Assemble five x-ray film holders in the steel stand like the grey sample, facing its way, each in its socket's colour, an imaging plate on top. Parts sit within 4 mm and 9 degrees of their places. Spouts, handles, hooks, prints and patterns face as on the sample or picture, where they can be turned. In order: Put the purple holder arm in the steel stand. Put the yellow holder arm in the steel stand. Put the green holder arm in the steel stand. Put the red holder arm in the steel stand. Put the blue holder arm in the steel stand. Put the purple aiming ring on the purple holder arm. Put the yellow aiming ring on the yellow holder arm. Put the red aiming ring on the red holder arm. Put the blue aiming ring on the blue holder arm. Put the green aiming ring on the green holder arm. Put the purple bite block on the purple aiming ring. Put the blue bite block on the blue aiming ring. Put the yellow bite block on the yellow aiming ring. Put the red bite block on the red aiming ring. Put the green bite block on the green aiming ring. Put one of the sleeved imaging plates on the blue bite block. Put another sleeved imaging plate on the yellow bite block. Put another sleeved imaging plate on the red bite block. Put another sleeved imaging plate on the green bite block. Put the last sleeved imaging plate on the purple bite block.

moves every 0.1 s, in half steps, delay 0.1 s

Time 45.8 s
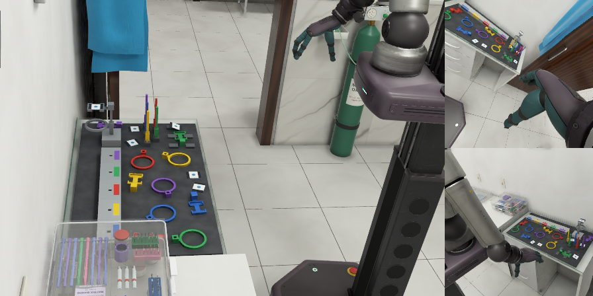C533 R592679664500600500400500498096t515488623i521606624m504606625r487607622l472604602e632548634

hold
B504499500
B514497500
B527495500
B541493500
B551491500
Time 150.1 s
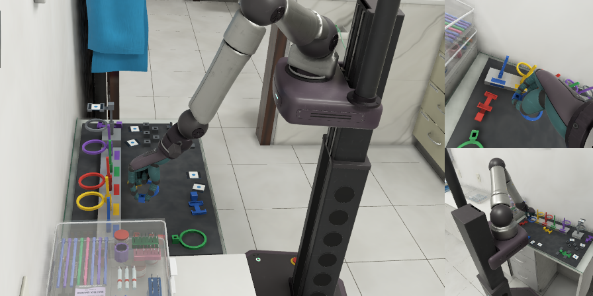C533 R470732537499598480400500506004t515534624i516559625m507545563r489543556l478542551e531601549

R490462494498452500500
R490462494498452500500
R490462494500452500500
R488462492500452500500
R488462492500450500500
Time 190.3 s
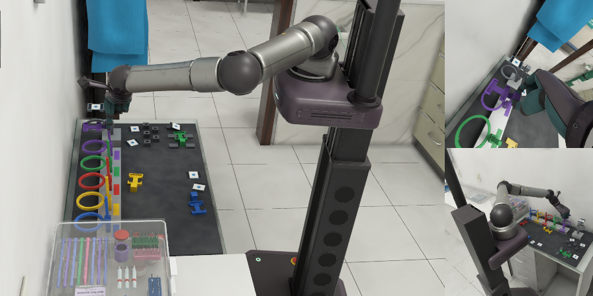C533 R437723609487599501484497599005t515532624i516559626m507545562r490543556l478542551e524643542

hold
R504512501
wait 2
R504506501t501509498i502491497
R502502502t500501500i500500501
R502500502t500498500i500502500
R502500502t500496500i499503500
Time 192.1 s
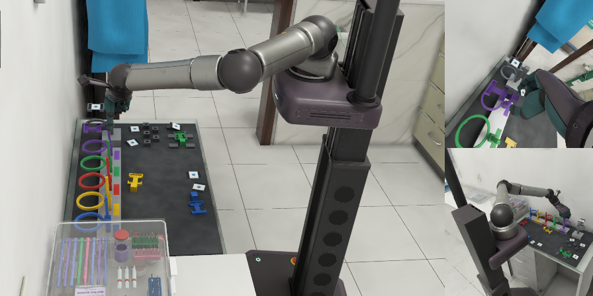C533 R437720608487599501484497599026t515519624i515575626m506544573r490540564l479539559e525640541

R561484468500462500500
R568490465500456500500
R570494464500454500500e552412487
R570494464498454500500
R570496464498456500500
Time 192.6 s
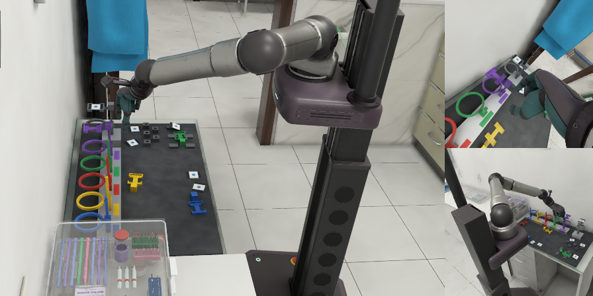C533 R449716601487599496458498591025t515519624i515575626m506543574r490540566l479539559e535624536

R570498464498456500500
R570502464500456500500
R568506465500454500500
R566510465500454500500
R564514464498454500500
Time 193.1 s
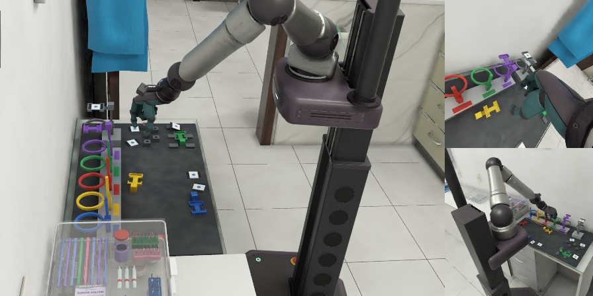C533 R464716593489599492431498572025t515519624i515575626m506543574r490540566l479539559e536598548

R562516464498454500500
R561522462496454501500
R562528464496454499500
R560534464496454499500
R560538466498454498500
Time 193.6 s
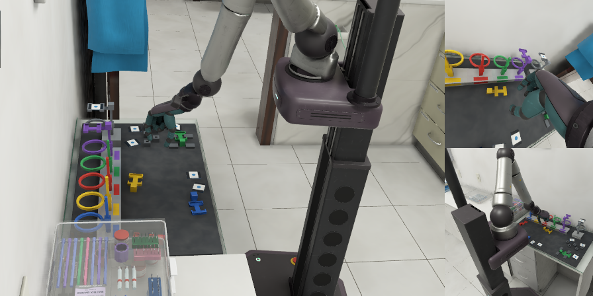C533 R477721585492599488411499545025t515519624i515575626m506543574r490540566l479539559e527586568

R560542466498454498500
R561544468498454498500
R559546469496456499500
R559546469496456499500
R559546469498456498500e468558484
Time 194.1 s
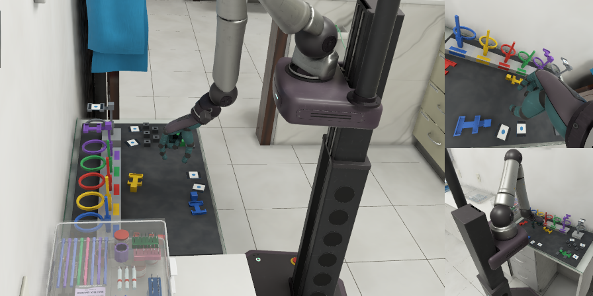C533 R489730578498599485401500513025t515519624i515575626m506543574r490540566l479539559e518593572

R559546469498454500500
R555546472498458500500
R548544475498464500500
R533544485498474498500
R519548492
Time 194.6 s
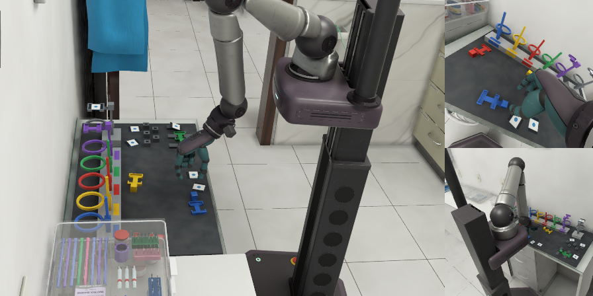C533 R501740571503599484402500481025t515519624i515575626m506543574r490540566l479539559e511606568

R508540498500494500500
R504526501
hold
hold
hold
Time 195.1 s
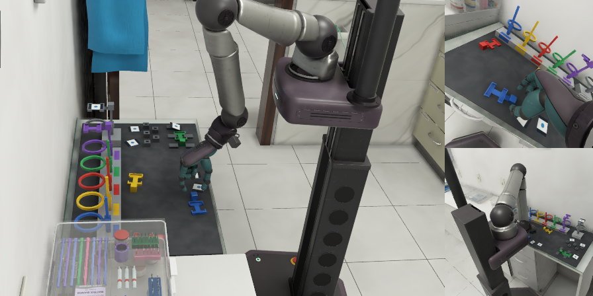C533 R504747570505599484403500475025t515519624i515575626m506543574r490540566l479539559e508614566

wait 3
R500508502498500500500t500512500i501488500
R500518502
R500528502t500511500i501487500
R502530500498500500500t500503500i500494500
R502526502t500502500i500495500
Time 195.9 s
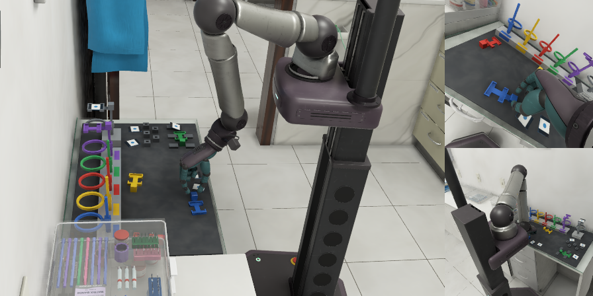C533 R503750570504599483403500475008t515530624i516563626m506543574r490540566l479539559e507617566

R502518502t500501499i500496498
Rt500508498i501490497m500500498r500500499l500500499
R502504502t500509497m500500497r500500497l500500497
Rt501511497i502490497m500500497
Rt501512496i502489496m500500497r500500497l501501497
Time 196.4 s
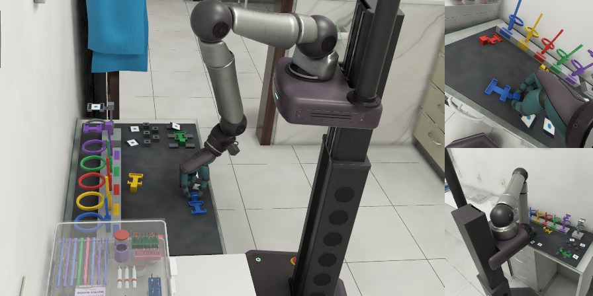C533 R503753570504598483403500475006t515531624i516559625m506544572r490540564l478539558e506622566

Rt501513497i502487496m500500497r500500497l501501498
Rt501514496i502487495m500500497l500501498
Rt501515496i502486495m500500497r500501497l500500498
Rt501516495i502485495m500500497l500500498
R502490502t502517494i503484494m500500497r500501498l500501498
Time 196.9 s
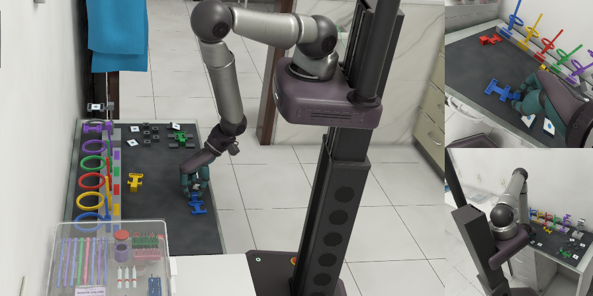C533 R503753570504598483403500475005t515531624i516559625m506544568r490540560l479540554e506622566

R500468500
R492448493500510500500t502518494i503483493m500500497r499501498l500501498
R480436482500524500500e539418490
R469434472502536500500
R461432463502544500500m500501499r500501499
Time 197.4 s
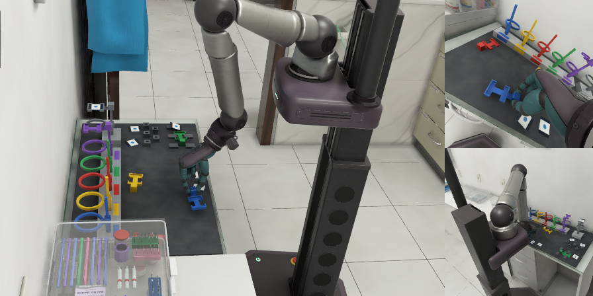C533 R502747568503598483402500480005t515532624i517559625m506544564r490542557l478542551e509613566

R457432462502546500500
R457432460500548500500
R457432460500548500500
R459432462502548498500
R461434463502546498500
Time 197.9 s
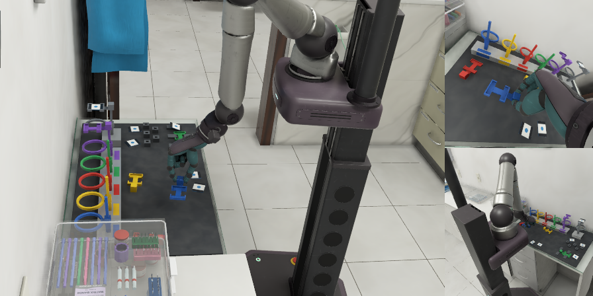C533 R492733560498599484401500513005t515532624i517559625m506545563r490543556l478542551e524595561

R466442465502542498500
R469448470500538500500e631498416
R471456471500532502500e618514421
R476464473498526502500e581514450
R478472476498522500500e521496495
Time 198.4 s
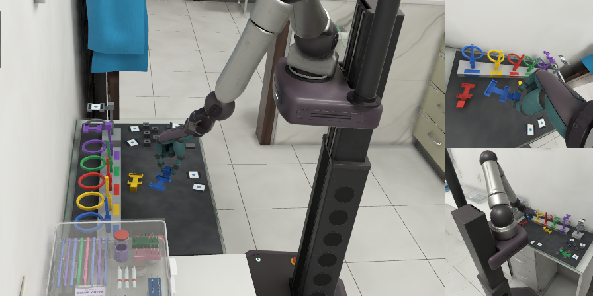C533 R484721554495599486409501542005t515532624i517559625m506545563r490543556l478542551e548589548

R480478484498520500500e476480530
R481480488500520500500e449472550
R473476479502528500500e440474554
R462470467502536498500
R454468457502544498500
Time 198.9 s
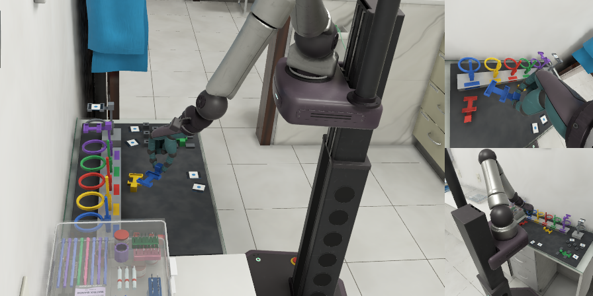C533 R479716548492599487417501556005t515532624i517559625m506545563r490543556l478542551e546586552

R449472452500548498500
R446480450500548498500
R444486449500548498500
R439494448500548498500t503518494
R439500444500548498500
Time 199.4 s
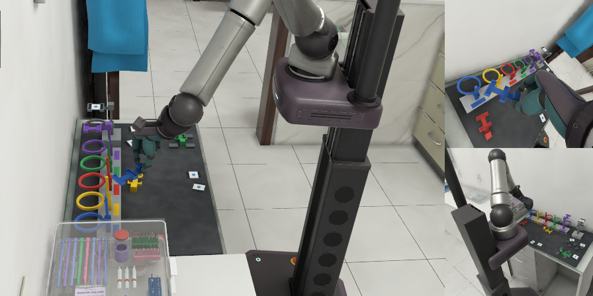C533 R467711538489599491441501581005t515532624i517559625m506545563r490543556l478542551e534590556

R436504442500548498500
R438504442500546498500e436602487
R444506449500542500500e436606496
R452512457498536500500e440606499
R468524474498526500500e453592500
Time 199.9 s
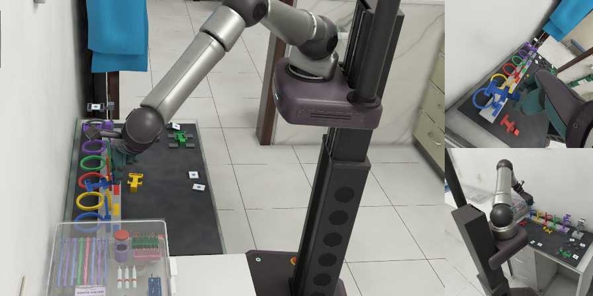C533 R454712526488599495472501596005t516532624i517559625m506545563r490543556l478542551e522608553

R483536487
R496532499
R500518500
hold
hold
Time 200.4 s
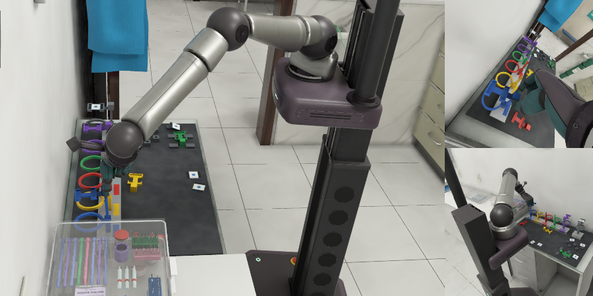C533 R450718522488599496483502599005t516532624i517559625m506545563r490543556l478542551e516621553

hold
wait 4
R505502503503504503500
R505506503505506505500
R506510501
R504512501
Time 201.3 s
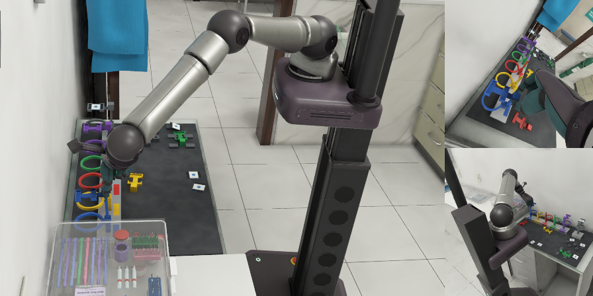C533 R450718522486599498485500599005t516532624i517559625m506545563r490543556l478542551e516622553

R504514501
R502516502502500500500
R502518502
R504522501502500500500t504517494i502483494
R504528501502500500500
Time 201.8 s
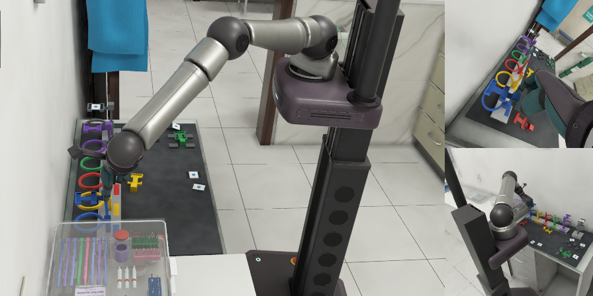C533 R450721522485599499486499599005t516532624i517559625m506545563r490543556l478542551e516626551

R506530501
R506526501
R504520501502500498500
Rt500516495
hold
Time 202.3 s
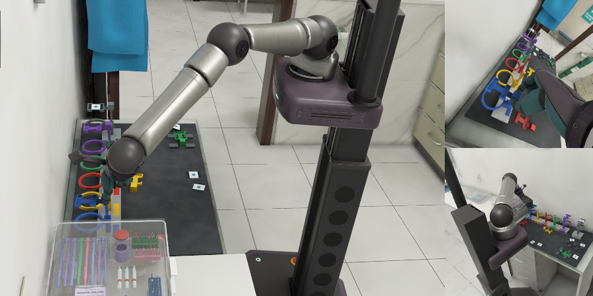C533 R450724522485599500486498599005t518533623i516560626m506545563r490543556l478542551e516629551

hold
R503506503t500512496i502486495
R503502503t500504499i500495499
R503500503t500499500i500501500
R503500503500500500500t500497500i500503500
Rt500495500i500505500
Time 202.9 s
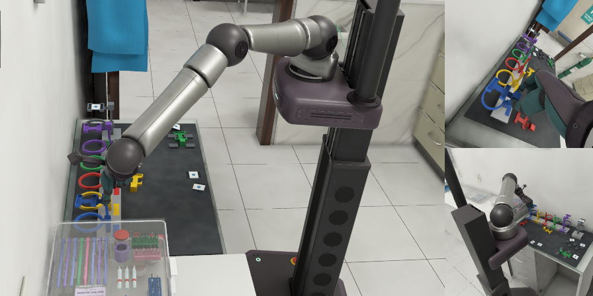C533 R450724522486599501486497599007t517531624i516561626m506545563r490543556l478542551e516630551

Rt499486500i500515499m500499505r500500503l500498504
Rt498489501i499513500m500499504r500499504l500499503
R502498502t498494501i499508500m500498508r500498507l501498506
Ri500501500m500500506r500499504
R502486502i500499500m500500506r500501503l501499504
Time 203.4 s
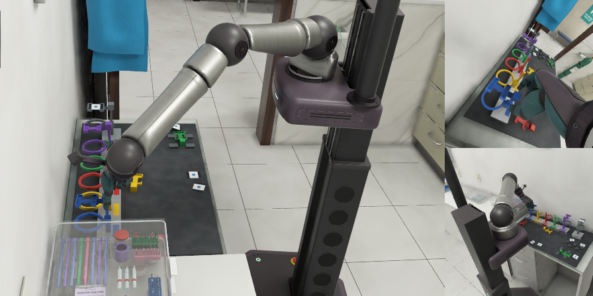C533 R450724522486599501486497599025t515519624i515576626m506543570r490541562l479539556e516629551

R503466503r500500502
R509452512500492500500r500499503l500500502
R519456529502482500500
R528470545503470497500
R535482558505462497500e519408522
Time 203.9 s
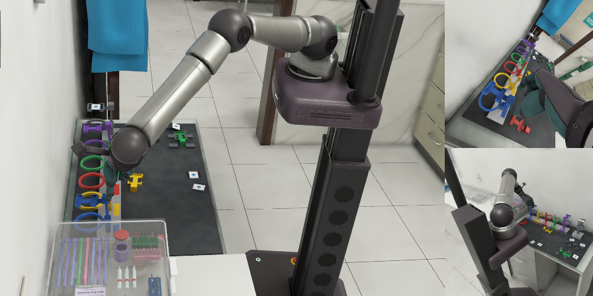C533 R452718524486599500480497598025t515519625i515575626m506543574r490540566l479539560e517621552

R541488565507456494500e524410524
R544492568507454494500e528416525
R541494567507454494500
R537498568507454494500
R533502567507454496500
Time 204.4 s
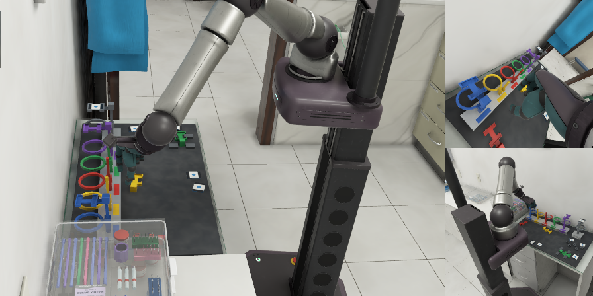C533 R460716537489599501449494586025t515519625i515575626m506543574r490540566l479539560e521602558

R529506565507454496500
R524512562507454496500
R519520561507454496500
R513526561508454498500e513490495
R506532558506454499500e513500485
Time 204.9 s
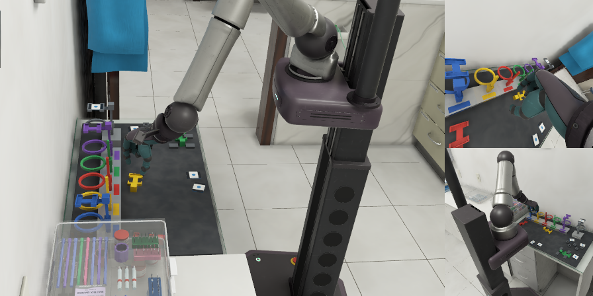C533 R464719551491600503423491563025t515519625i515575626m506543574r490540566l479539560e525593562

R502538557506454501500e507512478
R496544556508454500500e499524478
R494548557508454500500e484534485
R490552555508454500500
R490554557508454498500
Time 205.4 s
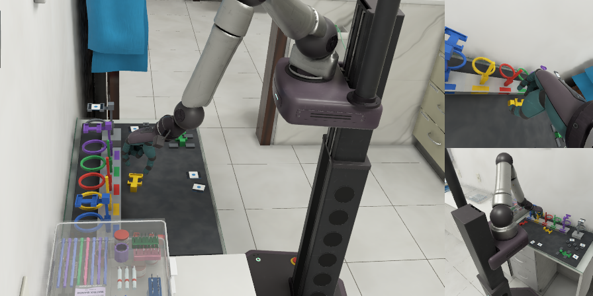C533 R464727562490599506406489533025t515519625i515575626m506543574r490540566l479539560e526596559

R488554556508454500500
R488552550506456501500
R491550541504460501500
R494550530502470500500
R498552517
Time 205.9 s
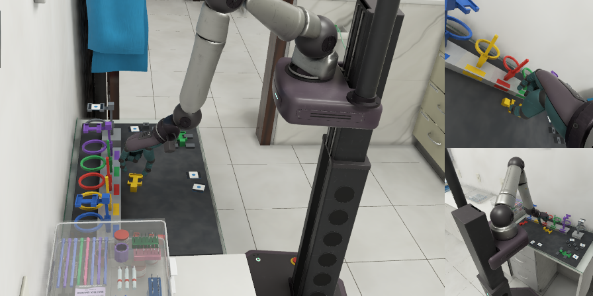C533 R461739573488599508401488502025t515519625i515575626m506543574r490540566l479539560e513604568

R500542508
R503526503
hold
hold
hold
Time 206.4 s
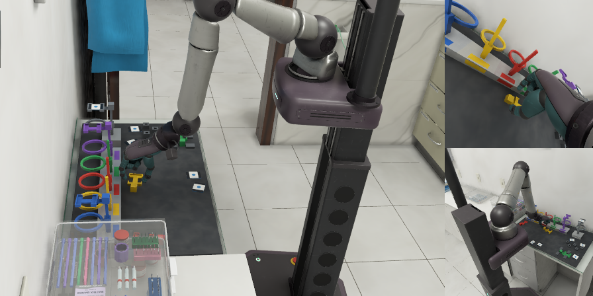C533 R461746574488599507401488497025t515519625i515575626m506543574r490540566l479539560e507611571

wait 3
R500508498500498502500t500512500i500488500
R497520497498498502500t500513500
R500530498t500512500i501487500
R500532500t500504499i500495499
R500526502t500509497i501490497m500500498r500500498l500500498
